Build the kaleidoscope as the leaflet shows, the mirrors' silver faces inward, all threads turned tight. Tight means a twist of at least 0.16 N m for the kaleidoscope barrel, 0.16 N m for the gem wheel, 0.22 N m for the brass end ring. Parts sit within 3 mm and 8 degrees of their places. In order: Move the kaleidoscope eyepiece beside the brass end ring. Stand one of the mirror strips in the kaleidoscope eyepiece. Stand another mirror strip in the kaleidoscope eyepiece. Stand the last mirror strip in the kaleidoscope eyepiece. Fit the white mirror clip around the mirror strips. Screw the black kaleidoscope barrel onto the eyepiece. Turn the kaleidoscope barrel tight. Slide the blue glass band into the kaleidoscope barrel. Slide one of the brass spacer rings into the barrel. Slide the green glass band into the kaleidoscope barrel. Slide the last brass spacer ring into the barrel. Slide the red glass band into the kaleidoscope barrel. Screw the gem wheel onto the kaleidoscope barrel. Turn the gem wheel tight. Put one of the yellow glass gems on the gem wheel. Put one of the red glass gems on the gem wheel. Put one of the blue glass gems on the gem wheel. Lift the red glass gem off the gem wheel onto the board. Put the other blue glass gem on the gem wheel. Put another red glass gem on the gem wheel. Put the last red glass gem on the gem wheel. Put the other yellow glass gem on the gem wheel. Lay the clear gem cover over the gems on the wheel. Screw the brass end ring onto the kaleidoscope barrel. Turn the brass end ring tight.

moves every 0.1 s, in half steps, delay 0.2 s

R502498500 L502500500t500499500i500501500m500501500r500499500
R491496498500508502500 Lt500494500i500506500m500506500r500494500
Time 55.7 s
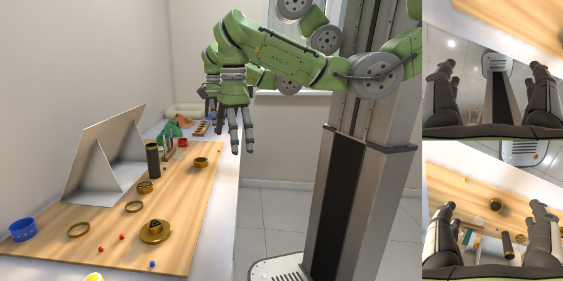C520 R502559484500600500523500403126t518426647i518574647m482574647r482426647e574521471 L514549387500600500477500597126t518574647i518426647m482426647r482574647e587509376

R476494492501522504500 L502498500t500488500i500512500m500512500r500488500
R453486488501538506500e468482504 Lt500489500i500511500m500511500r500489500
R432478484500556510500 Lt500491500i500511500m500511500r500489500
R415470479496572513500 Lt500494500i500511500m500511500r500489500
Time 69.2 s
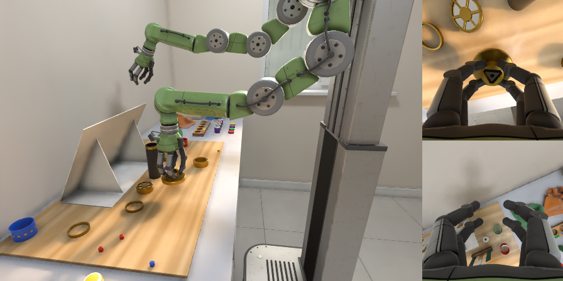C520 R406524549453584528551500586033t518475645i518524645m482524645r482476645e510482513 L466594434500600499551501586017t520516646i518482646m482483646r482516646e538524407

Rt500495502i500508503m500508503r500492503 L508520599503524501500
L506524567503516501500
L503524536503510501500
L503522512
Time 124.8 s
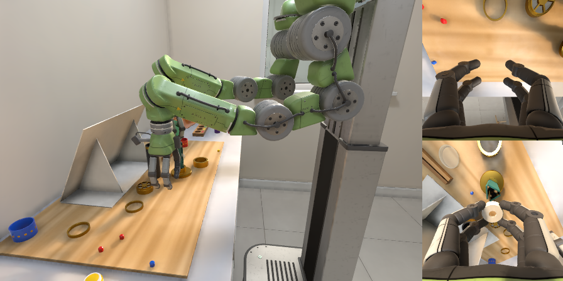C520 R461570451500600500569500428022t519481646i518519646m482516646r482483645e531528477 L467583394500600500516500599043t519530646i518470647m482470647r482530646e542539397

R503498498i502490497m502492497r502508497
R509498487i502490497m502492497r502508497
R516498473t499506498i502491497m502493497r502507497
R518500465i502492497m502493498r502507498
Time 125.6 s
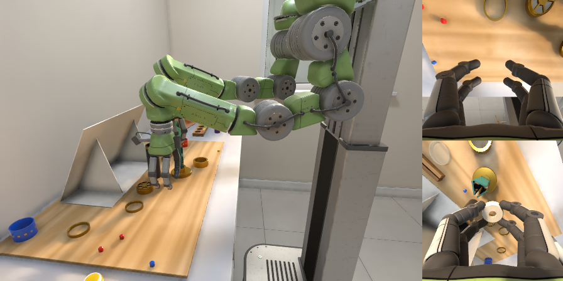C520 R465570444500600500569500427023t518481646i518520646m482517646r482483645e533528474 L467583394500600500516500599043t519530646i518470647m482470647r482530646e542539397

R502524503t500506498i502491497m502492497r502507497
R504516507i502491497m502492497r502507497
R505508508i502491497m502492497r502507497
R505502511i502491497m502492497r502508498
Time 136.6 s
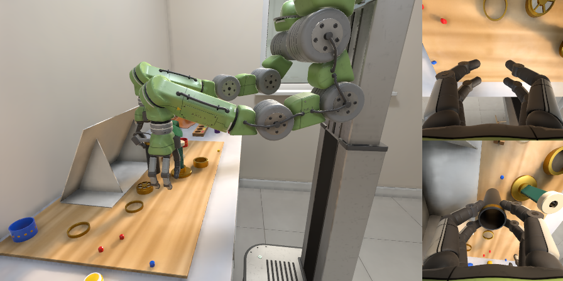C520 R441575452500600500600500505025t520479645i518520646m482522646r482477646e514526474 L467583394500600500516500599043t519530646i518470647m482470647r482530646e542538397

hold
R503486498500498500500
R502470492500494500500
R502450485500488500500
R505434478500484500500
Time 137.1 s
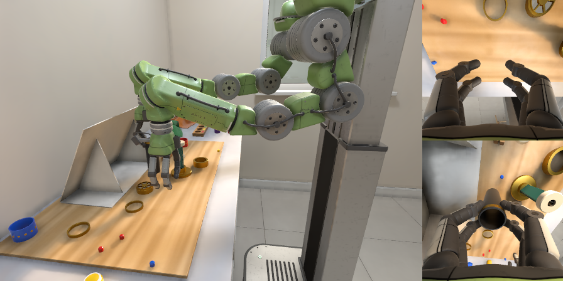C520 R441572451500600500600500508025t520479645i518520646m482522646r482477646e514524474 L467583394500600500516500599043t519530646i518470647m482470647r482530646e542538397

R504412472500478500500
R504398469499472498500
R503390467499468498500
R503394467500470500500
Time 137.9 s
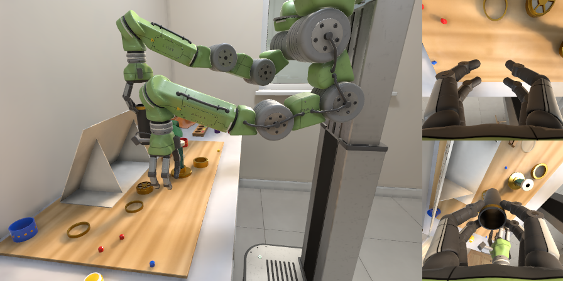C520 R441535438500600500590500543025t520480645i518520646m482522646r482477646e510496466 L467583394500600500516500599043t519530646i518470647m482470647r482530646e542538397

R503488493498496501500i501470486m501469486r501532486
R503494501498498501500i501470486m501469486r501532486
Ri501470486m501469486r501532486
Ri501470486m501469485r501532485
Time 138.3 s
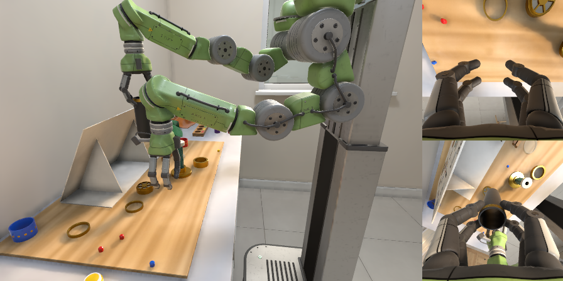C520 R441531435500600500588500547025t520479645i518520646m482522646r482477646e509492465 L467583394500600500516500599043t519530646i518470647m482470647r482530646e542538397

Rt498520492i502470486m502469485r502532485
Ri502470486m502469485r502532485
Ri502470486m502469486r502532486 B499502497
Ri502470486m502469486r502531486 B497508489
Ri502470487m502469486r502531486 B494516478
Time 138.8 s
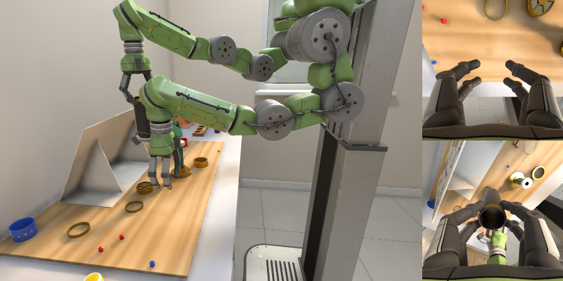C520 R441531436500600500588500547025t519479645i518520646m482522646r482477646e509492465 L467583394500600500516500599043t519530646i518470647m482470647r482530646e542538396

Ri502470487m502469486r502531486 B490525467
Ri502470487m502469486r502532486 B487534457
Ri502470486m502469486r502532486 B485541447
Ri502470486m502469486r502532486 B483547439
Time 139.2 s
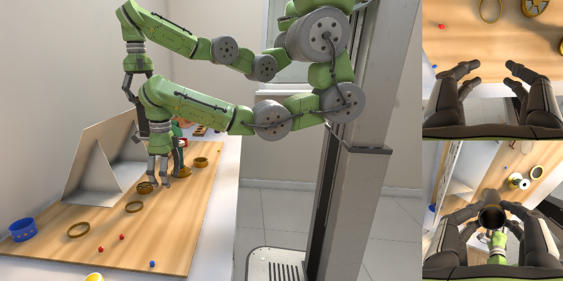C520 R443532440500600499592500540025t519479646i518520646m482522646r482477646e514492462 L465583396500600500524500597043t519530646i518470647m482470647r482530646e540538391

Ri502470486m502469486r502532486 B482552432
Ri502470486m502469486r502532486 B481556427
Ri502470486m502469486r502532486 B481558424
Ri502470486m502469485r502532486 B480559423
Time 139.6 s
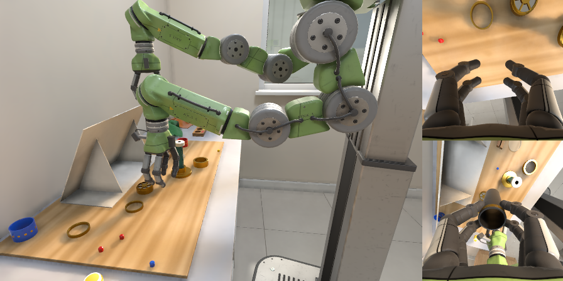C520 R449531445500600500598500522025t519479646i518520646m482522646r482477646e523492454 L462582399500600500542500591043t519530646i518470647m482470647r482530646e534538379

Ri502470486m502469485r502532486 B480559423
Ri502470486m502469486r502532486 B481557426
Ri502470486m502469486r502532486 B482554429
Ri502470486m502469485r502532486 B482550434
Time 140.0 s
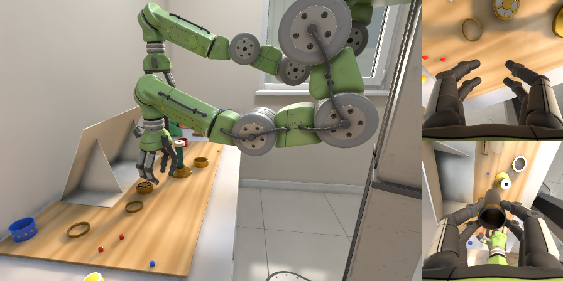C520 R456531451500600500600500499025t519479646i518520646m482522646r482477646e530492443 L459583403500600500562500578043t519530646i518470647m482470647r482530646e524538367

Ri502470486m502469485r502532486 B484544442
Ri502470486m502469486r502532486 B486538451
Ri502470486m502469486r502532486 B489530461
Ri502470486m502469485r502532486 B492522471
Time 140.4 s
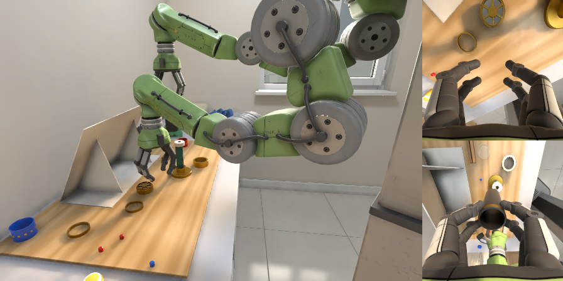C520 R464531455500600500598500480025t519479646i518520646m482522646r482477646e535493433 L457583407500600500576500565043t519530646i518470647m482470647r482530646e515538360

Ri502470486m502469485r502532486 B495513482
Ri502470486m502469486r502532486
Ri502470486m502469486r502532486
Ri503470486m503469485r503532486
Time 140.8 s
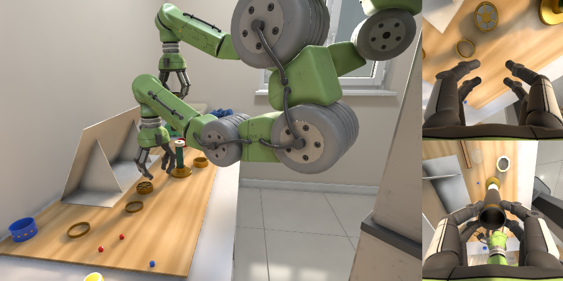C520 R467531456500600500596500472025t519479646i518520646m482522646r482477646e536493430 L456583409500600500581500559043t519530646i518470647m482470647r482530646e512538358

R505498497i503470486m503469485r503532486
Ri503470486m503469485r503532486
Ri503470486m503469485r503532486
Ri503470486m503469485r503532486
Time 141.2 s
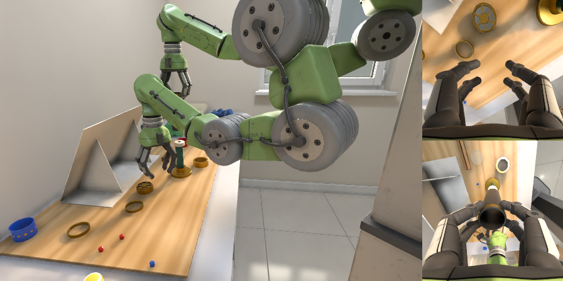C520 R467532457500600500596500472025t519479646i518520646m482522646r482477646e536493430 L457583409500600500581500559043t519530646i518470647m482470647r482530646e512538358

Ri503470486m503469485r503532486
Ri503470486m503469485r503532486
Ri503470486m503469485r503532486
R504500499i503470486m503469485r503532486
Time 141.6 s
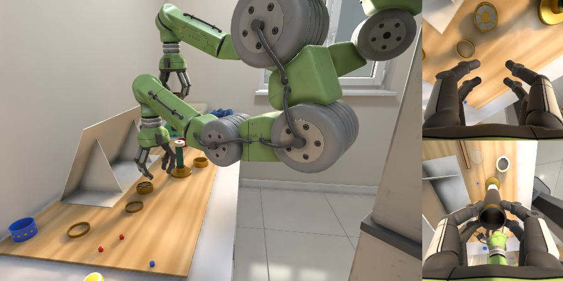C520 R467532456500600500596500472025t519479646i518520646m482522646r482477646e536493430 L456583409500600500581500559043t519530646i518470647m482470647r482530646e512538358

R506512501500502500500i503470486m503469485r503532486
R507524504i503470486m503469485r503532486
R507530504i503470486m503469485r503532486
R505526503i503470486m503469485r503532486
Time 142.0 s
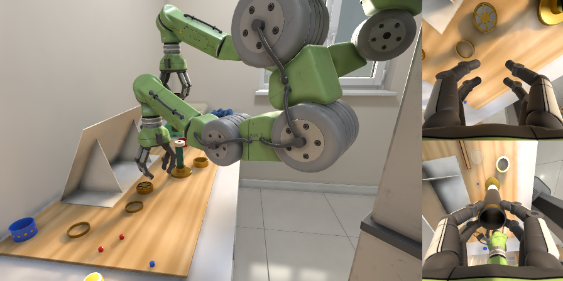C520 R467534457500600500596500471025t519479646i518520646m482522646r482477646e536495430 L456583409500600500581500559043t519530646i518470647m482470647r482530646e512538358

R506514501i503470486m503469485r503532486
Ri503470486m503469485r503532486
Ri503470486m503469485r503532486
Ri503470486m503469485r503532486
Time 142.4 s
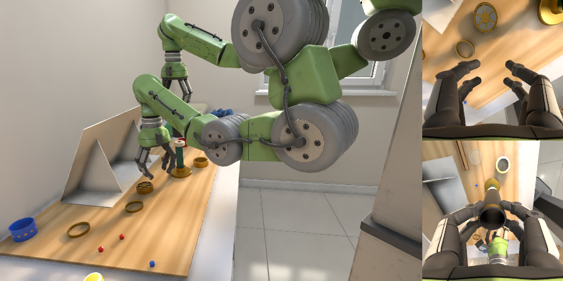C520 R468539457500600500596500471025t519479646i518520646m482522646r482477646e537499430 L456583409500600500581500559043t519530646i518470647m482470647r482530646e512538358

Ri503470486m503469485r503532486
Rt498520492i503470486m503469485r503532486
Ri503470486m503469485r503532486
R504498499i503470486m503469485r503532486
Ri503471486m503469485r503532486
Ri503471487m503469486r503532486
Ri503471487m503469486r503532486
Ri503471486m503469485r503532486
Ri503470486m503469485r503532486
Ri503471486m503469485r503532486
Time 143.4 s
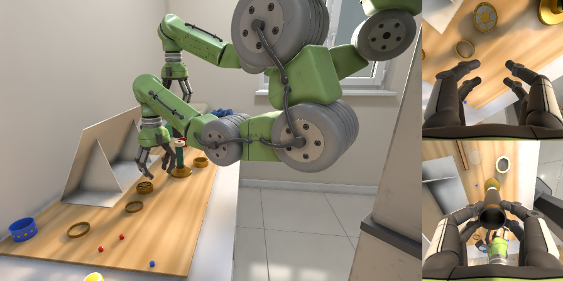C520 R468539457500600500596500471025t519479646i518520646m482522646r482477646e537499430 L456583409500600500581500559043t519530646i518470647m482470647r482530646e512538358

R504498499500498500500i503471487m503469486r503532486
R504502499502488500500i503471487m503469486r503532486
R504508501502476500500i503471486m503469485r503532486
R504514501500464500500i504471486m503469485r503532486e500512502
R504516501500458500500i504471487m503469486r504532486e501512502
R504516499500466500500i504471487m504469486r504532486
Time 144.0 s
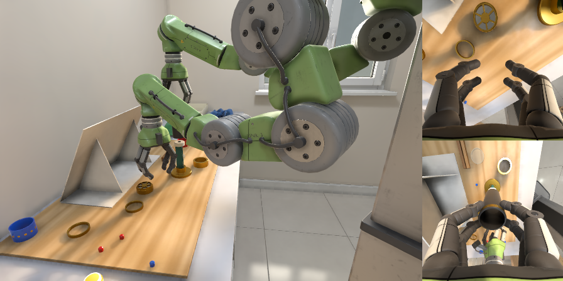C520 R467540457500600500599500484025t519479646i518520646m482522646r482477646e536501430 L456583409500600500581500559043t519530646i518470647m482470647r482530646e512538358

R504514499500480500500i504471487m504469486r504532486
R502512499501492502500i504471487m504469486r504532486
R504514499i504471487m504469486r504532486
R504514499500500500500i504471487m504469486r504532486
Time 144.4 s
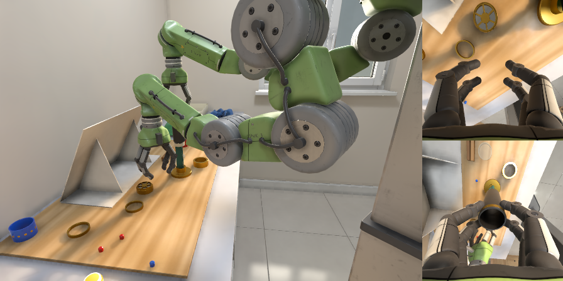C520 R467544457500600500600500505025t519479646i518520646m482522646r482477646e537504430 L456583409500600500581500559043t519530646i518470647m482470647r482530646e512539358

R504512499i504471487m504469486r504532486
Ri504471487m504468486r504532486
Ri504471487m504468486r504532486
Ri504471486m504468485r504532486
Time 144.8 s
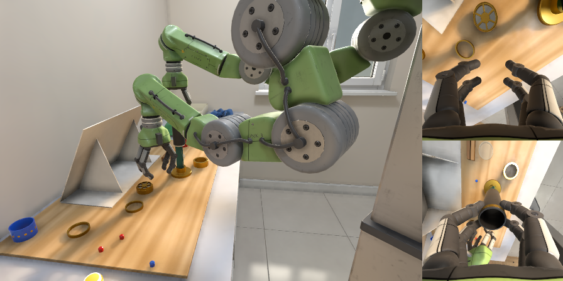C520 R467547457500600501600500505025t519479646i518520646m482522646r482477646e537507430 L456583409500600500581500559043t519530646i518470647m482470647r482530646e512539358

Ri504471486m504468485r504532486
R504502499i504471487m504468485r504532486
R504516499i504471487m504468485r504532486
R504532499i504471487m504468485r504532486
R502548499i504471487m504468485r504532486
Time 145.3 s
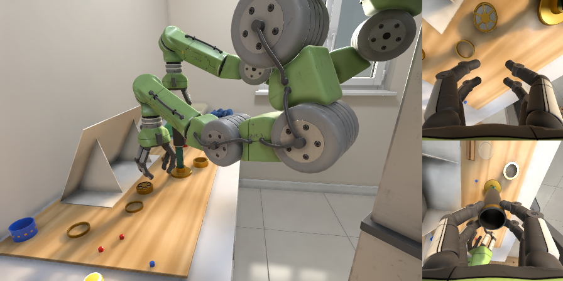C520 R467548457500600501600500505025t519479646i518520646m482522646r482477646e537508430 L456583409500600500581500559043t519530646i518470647m482470647r482530646e512539358

R502558499i504471487m504468485r504532486
R502562499i504471487m504468485r504532486
R504562499i504471487m504468485r504532486
R504550499i504471487m504468485r504532486
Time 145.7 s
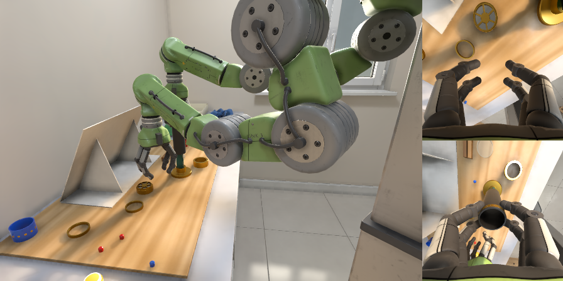C520 R467560457500600501600500505025t519479646i518520646m482522646r482477646e538516429 L456583409500600500581500559043t519530646i518470647m482470647r482530646e512539358

R504538499i504471487m504468485r504532486
R502526499i504471487m504468485r504532486
R502520499i504471487m504468485r504532486
R502516499i504471487m504468485r504532486
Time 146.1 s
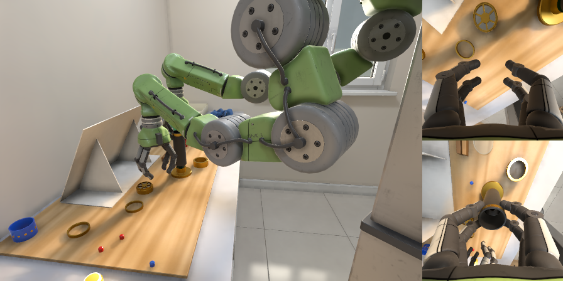C520 R467571457500600500600500505025t519479646i518520646m482522646r482477646e538521429 L456583409500600500581500559043t519530646i518470647m482470647r482530646e512539358

R504518499i504471487m504468485r504532486
R504516499i504471487m504468485r504532486
R504514499i504471487m504468485r504532486
Ri504471487m504468485r504532486
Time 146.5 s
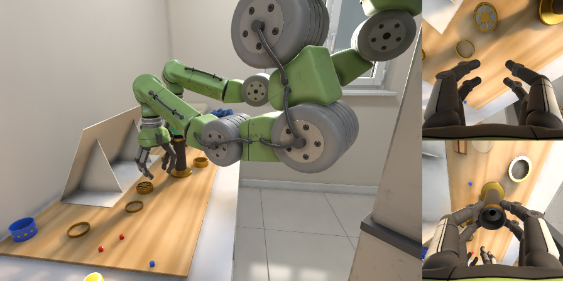C520 R467575457500600501600500505025t519479646i518520646m482522646r482477646e539524429 L456583409500600500581500559043t519530646i518470647m482470647r482530646e512539358

Ri504471487m504468485r504531486
Ri504471487m504468485r504532486
Ri504471487m504468485r504532486
Ri504471487m504468485r504532486
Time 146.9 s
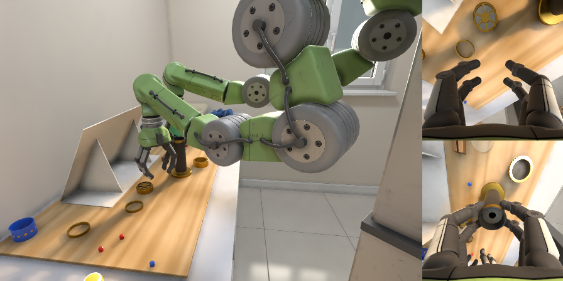C520 R467576457499600501600500505025t519479646i518520646m482522646r482477646e539524429 L457583409500600500581500559043t519530646i518470647m482470647r482530646e512539358

Ri504471487m504468485r504531486
Ri504471487m504468485r504532486
Ri504471487m504468485r504532486
R504504499500506500500t498525489i504465482m504462480r504538481 L502498500500496500500t500504500i500496500m500496500r500504500
R504504499500530500500t499528487i504460478m504458476r504542477 L507500506504486499500t500509500i500491500m500491500r500509500
R502504499500558500500t499529486i504459477m504457475r504543476 L511502513508472500500t500514500i500486500m500486500r500514500
R502504499500584500500i504459476m504457474r504543475 L520506521513454499500t500516500i500483500m500483500r500517500
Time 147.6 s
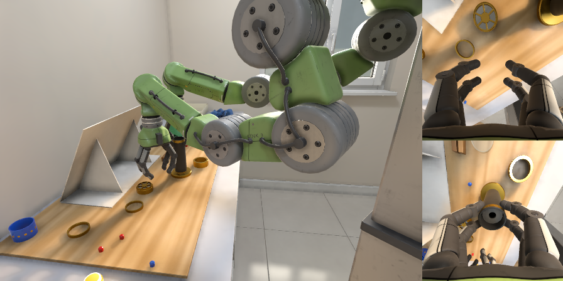C520 R467576457499600501600501501025t518479646i518520646m482522646r482477646e539523429 L457583409500600500579500561047t519532646i518468647m482468647r482532646e512539358

R502504499500602500500t498528486i504459476m504457475r504543476 L525510531519436496500t500517500i500482500m500482500r500518500
R502504499500610500500i504459476m504457475r504543476 L532516537526424494500t500514500i500485500m500485500r500515500
R504502499500612500500i504459476m504457475r504543476e498490501 L536518540532416493500e513532489
R504504499500612500500i504459477m504457475r504542476 L540520539537412492500
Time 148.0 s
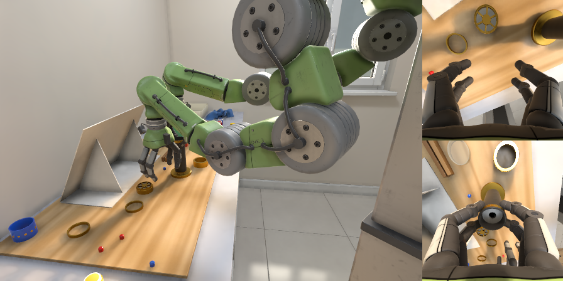C520 R467576457500600501580501440024t519480645i518520646m482522646r482478646e539521429 L461584415500599512549489586088t519552647i518448647m482448647r482552647e515548356

R504504501500612500500i504459477m504457475r504543476 L544522538541412493500
R504502501500612500500i504459477m504457475r504542476 L544522538543414492500
R504504501500612500500i504459477m504457475r504543476 L542520539546416488500
R504504501498612500500i504459477m504457475r504543476 L539520536549416485500
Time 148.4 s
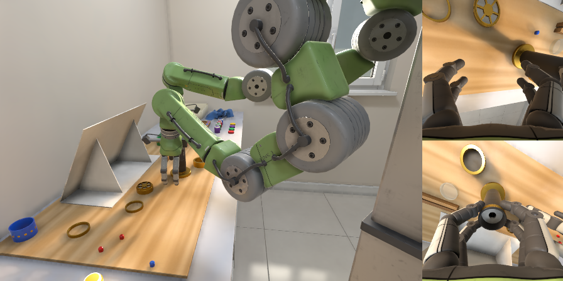C520 R467576457500600501509501400024t519480645i518520646m482522646r482478646e539517429 L469589424489593536488463592100t519558647i518442647m482442647r482558647e526558346

R504504501498612500500i504459477m504457475r504543476 L533520535549416483500
R504504501500610500500i504459477m504457475r504543476 L526518537550418481500
R506502501500612500500i504459477m504457475r504543476 L520518538549420477500
R506504501500612500500i504459477m504457475r504543476 L511518540547422474500
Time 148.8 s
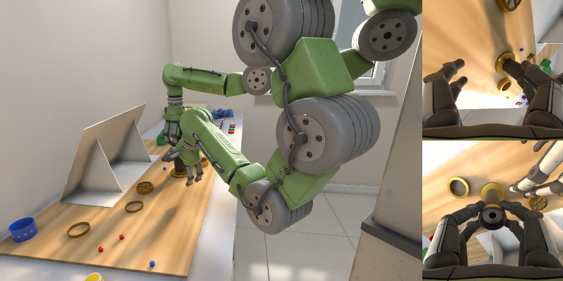C520 R467576457500600500432500426024t519480645i518520646m482522646r482478646e539513429 L476593433470579554435442549100t519558647i518442647m482442647r482558647e533564334

R506504501498612500500i504459477m504457475r504543476 L502518544548420471500
R506504501498610500500i504459477m504457475r504543476 L495518546549422469500
R506504501500610500500i504459476m504457475r504543476e501546502 L488516549547424468500e490506522
R506504499500612500500i504459477m504457475r504543476 L482514549547426466500
